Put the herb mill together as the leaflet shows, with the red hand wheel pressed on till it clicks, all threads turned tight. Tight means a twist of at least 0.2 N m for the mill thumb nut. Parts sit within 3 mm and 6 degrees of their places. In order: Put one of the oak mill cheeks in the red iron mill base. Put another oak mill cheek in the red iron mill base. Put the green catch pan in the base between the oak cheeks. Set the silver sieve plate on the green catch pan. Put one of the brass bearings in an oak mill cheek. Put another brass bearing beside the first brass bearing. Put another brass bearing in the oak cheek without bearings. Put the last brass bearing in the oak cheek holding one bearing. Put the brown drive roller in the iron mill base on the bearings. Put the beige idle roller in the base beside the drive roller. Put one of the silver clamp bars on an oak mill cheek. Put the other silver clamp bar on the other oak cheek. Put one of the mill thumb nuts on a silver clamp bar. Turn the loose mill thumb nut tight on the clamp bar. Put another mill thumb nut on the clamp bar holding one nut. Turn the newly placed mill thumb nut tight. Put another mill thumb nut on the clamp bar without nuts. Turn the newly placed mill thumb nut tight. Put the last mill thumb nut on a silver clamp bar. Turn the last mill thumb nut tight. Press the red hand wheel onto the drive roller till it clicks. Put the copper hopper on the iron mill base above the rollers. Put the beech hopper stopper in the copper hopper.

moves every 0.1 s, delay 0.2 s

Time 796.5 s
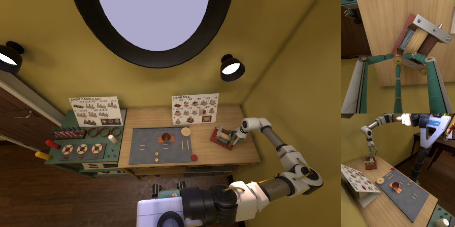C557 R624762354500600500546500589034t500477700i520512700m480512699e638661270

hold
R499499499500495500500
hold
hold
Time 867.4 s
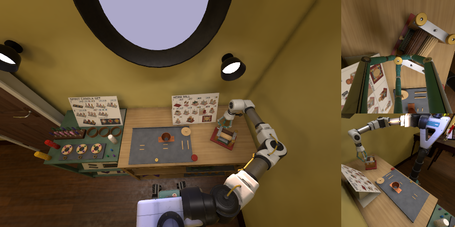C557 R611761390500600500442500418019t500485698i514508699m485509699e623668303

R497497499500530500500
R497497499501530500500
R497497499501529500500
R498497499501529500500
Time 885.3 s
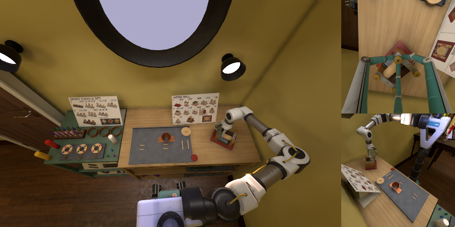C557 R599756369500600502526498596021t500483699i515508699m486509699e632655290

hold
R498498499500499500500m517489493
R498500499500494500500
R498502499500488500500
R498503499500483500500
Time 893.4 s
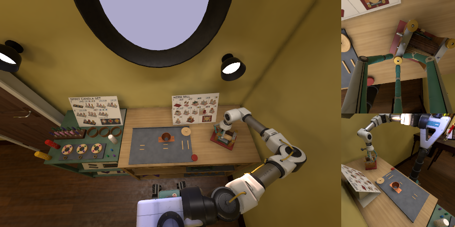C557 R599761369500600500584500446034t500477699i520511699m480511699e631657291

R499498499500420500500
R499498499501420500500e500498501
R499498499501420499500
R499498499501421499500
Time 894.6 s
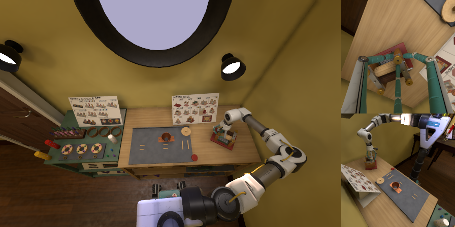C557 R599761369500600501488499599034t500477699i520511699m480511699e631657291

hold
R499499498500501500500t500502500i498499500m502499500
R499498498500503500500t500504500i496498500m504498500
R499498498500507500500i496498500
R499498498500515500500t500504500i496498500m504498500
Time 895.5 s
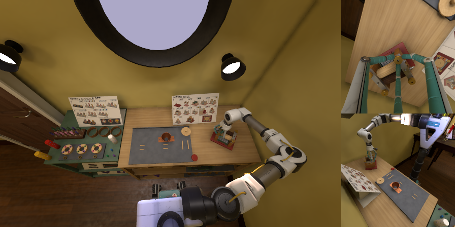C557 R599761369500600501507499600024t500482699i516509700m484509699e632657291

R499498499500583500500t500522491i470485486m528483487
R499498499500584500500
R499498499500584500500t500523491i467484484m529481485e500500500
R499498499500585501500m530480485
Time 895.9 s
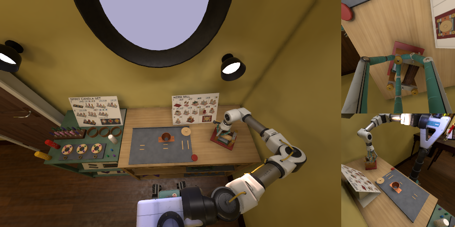C557 R599761369500600500578500562020t500484698i515507699m487509698e631657291

R499498499500585501500
R499498499500585500500e500500500
R499498499500584500500
R499498499500584500500
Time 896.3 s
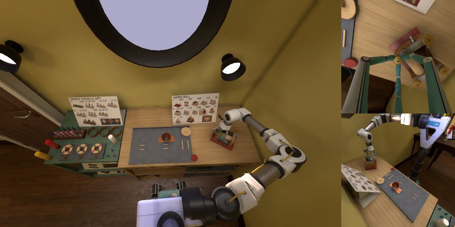C557 R599761369500600500598501478020t500484698i515508699m486509698e631657291

R499498499500584500500e500497501
R499498498500585500500
R499498498500585500500
R499498498500585500500
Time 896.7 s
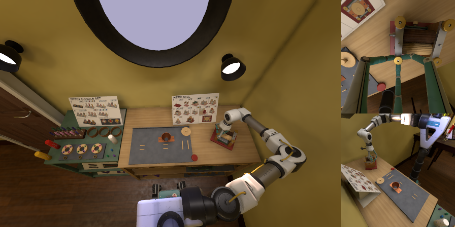C557 R599761369500600500545500410020t500484698i514508699m486509698e631657291

R499498498500584500500
R499498499500584500500
R499498499500584500500e500500500
R499498499500585500500
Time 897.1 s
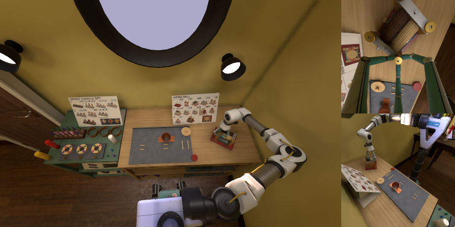C557 R599761369500600500458500409020t500484698i514508699m486508698e631657291

R499498499500585500500
R499498499500585500500
R499498499500584500500e500500500
R499498499500584500500i466484484
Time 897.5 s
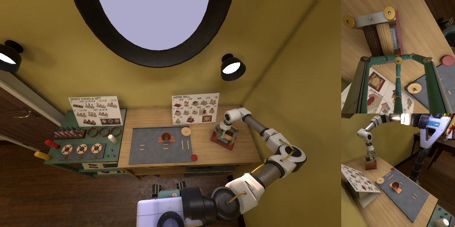C557 R599761369500600500403500476020t500484698i515508699m486509698e631657292

R499498499500584500500
R499498499500581500500
R499498499500560500500
R499498499501536500500e500498501
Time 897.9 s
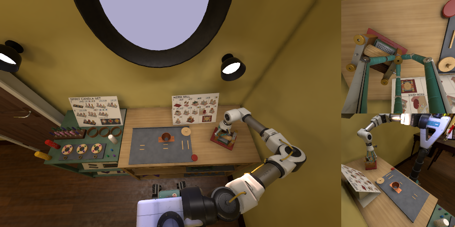C557 R599762369500600500420500560020t500484698i514508699m486509698e631657292

hold
hold
hold
hold
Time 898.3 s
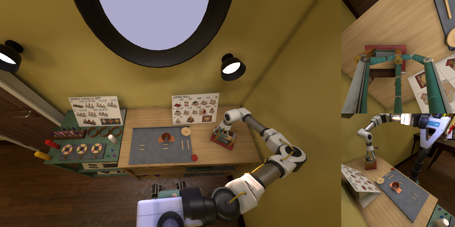C557 R599761369500600501451500587020t500484698i514508699m486508698e631656292

R499498499500498500500t500517494i474488489m523485489
R499498499500492500500t500506498i491496497m508495497
R499498499500473500500t500499500i501500500m499500500
R499498499500451500500t500499500i501501500m499501500
R499498499500434500500t500499500i502501500m499501500
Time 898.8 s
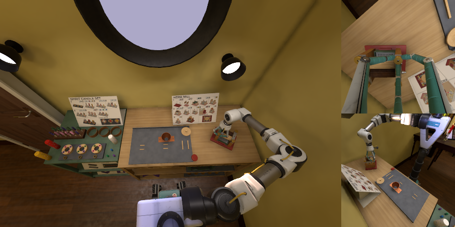C557 R599761369500600501451499587020t500484698i514508699m486508698e631656292

R499498499500425499500t500498500m499502500
R499498499500422499500i502500500m499502500
R499499498500421499500e500500500
R499499498500421499500t500501500
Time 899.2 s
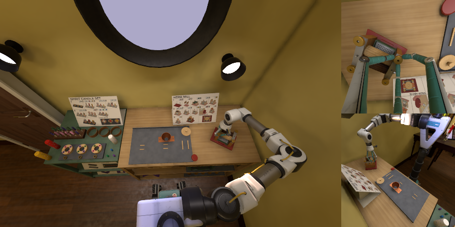C557 R599761369499600501411499545026t500481698i517510699m483509699e631657291

R499499498500421500500t500500501i501501500m499500500
R499499498500421500500t500498500i502501500m498501500
R499499498500420500500t500497501e500498501
R499498499501420499500m498501501
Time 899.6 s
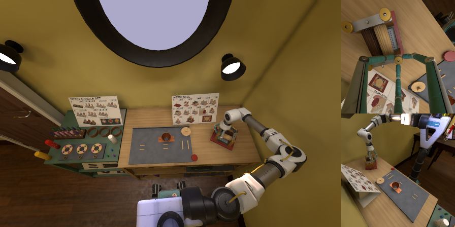C557 R599761369500600500407500464028t500480698i518510699m482511699e631657291

R498498499501420499500t500498501
R498498499501421499500
R499498499500421499500
R499498499500421500500
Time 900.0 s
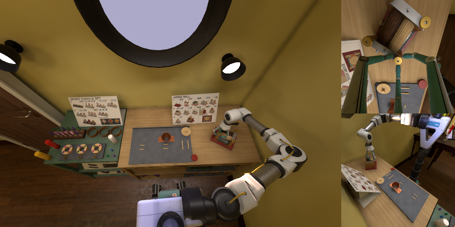C557 R599761369500600501465500406033t500477699i520511699m480512700e631656292

R499498499500421500500
R499498499500421500500e500500500
R499499498500421499500
R499499498500420499500
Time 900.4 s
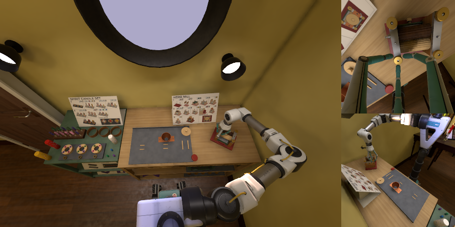C557 R599761369500600500546501411034t500476700i520511699m480512700e631657291

R499499498500420500500
R499499499500420500500
R499498499500421500500e500501500
R499498499501421500500
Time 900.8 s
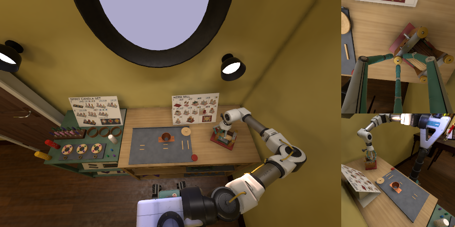C557 R599761369500600500594500465034t500476700i520511699m480512700e631657292

R498498499500421500500
R498498499500421500500e500500500
R499499499500420499500
R499499498500420499500
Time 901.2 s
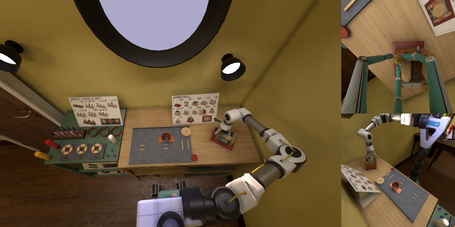C557 R599761369500600501583500555034t500476700i520511699m480512700e631657291

R499498499501424499500
R499498498500444500500
R499499498500467500500
R499499498
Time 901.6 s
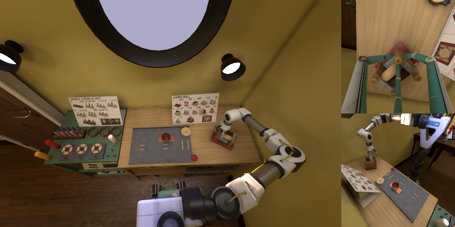C557 R599761369500600501515499599034t500476700i520511699m480512700e631658291

hold
hold
hold
R499498499500501500500t500503500i498499501m503498500
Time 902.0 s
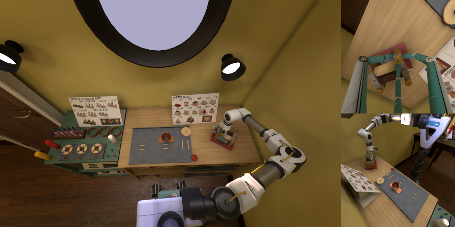C557 R599761369500600500486499599034t500476700i520511699m480512700e631658291

R499498499500503500500t500505500i496498501m505497500
R499498500500508500500t500505500i496498500e499497503
R498498499500515500500t500505500i495497500m504497500
R498498499500535500500t500504499i494497498m506497498
R498498499500556500500t500512496i483491494m516490494
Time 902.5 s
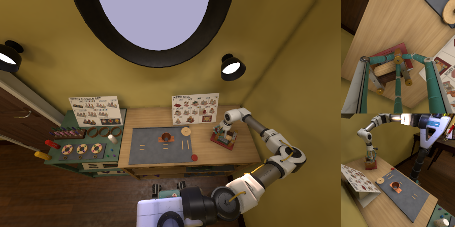C557 R599761369500600500488500599026t500481700i517510700m484510700e631658291

R499498499500572500500t500520492i474486488m525484488
R499498499500580500500t500519493i475487489m524485489
R499498499500583500500t500517494i477488490m522486490e500500500
R499498499500584500500t500517494m522486490
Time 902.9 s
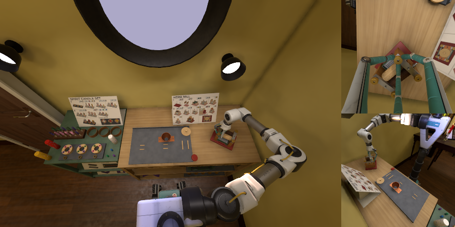C557 R598761369500600500535500594021t500483699i515508699m486509699e631657292

R499498499500584500500i476488490m523485490
R499498499501584500500
R499498499501584500500e500498501
R499498499501585500500
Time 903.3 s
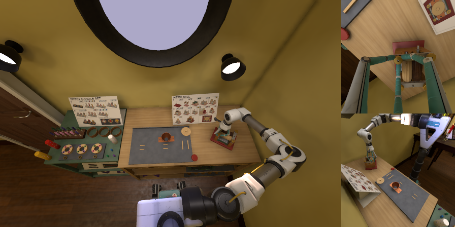C557 R599761369500600500594500533020t500483699i515508699m486509699e631657292

R499498499500585501500
R499498499500585501500
R499498499500585501500
R499498499500584500500
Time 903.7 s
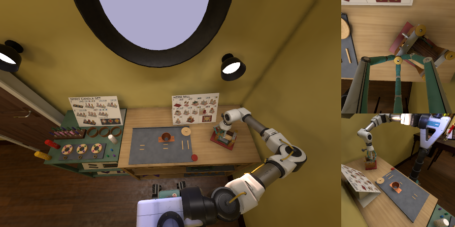C557 R599761369500600501585500447020t500484699i514508699m486509699e631656292

R499498499500584500500e500501500
R499498499500584500500
R499498499500585500500
R499498499500585500500e500500500
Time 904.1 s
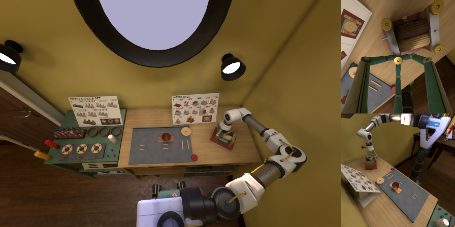C557 R599761369500600501513501401020t500484699i514508699m486509699e631657291

R499498499500585500500
R499498499500584500500
R499498499500584501500e500498501
R499498499500584501500
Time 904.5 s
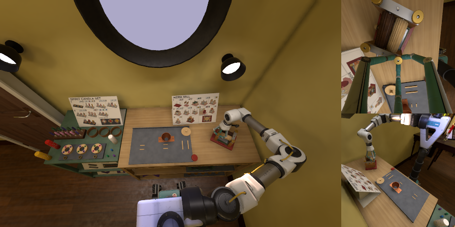C557 R599762369500600501430500428020t500484699i515508699m486509699e631657291

R499498499500585501500
R499498499500585500500
R498498499500585500500t500517494i475488489m523484489
R498498499500580500500
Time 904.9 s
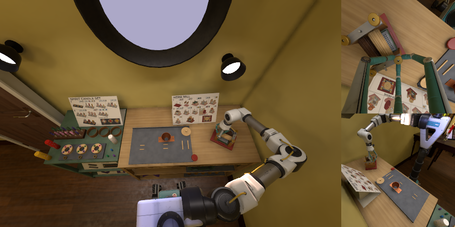C557 R599761369500600500400500497020t500484699i515508699m486509699e631656292

R499498499500560500500
R499498499
Rt500519493i474487489m524484489
Rm525484488
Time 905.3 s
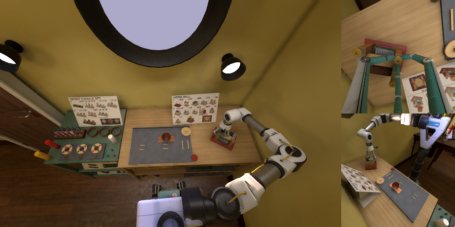C557 R599761369500600501440500580020t500483699i514508699m486508699e631657292

R499498499500502500500
hold
hold
R499498499500498500500t500515495i480490492m519487492
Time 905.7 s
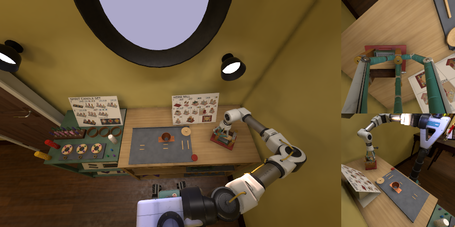C557 R599761369500600500451500587020t500483698i514508699m486508699e631657292

R499498499500492500500t500505499i493496498m507496498e500498500
R499498499500472500500t500499500i501500500m499500500
R499498499500451500500t500499500i501501500m499501500
R499498499500434499500t500499500i502501500m499501500
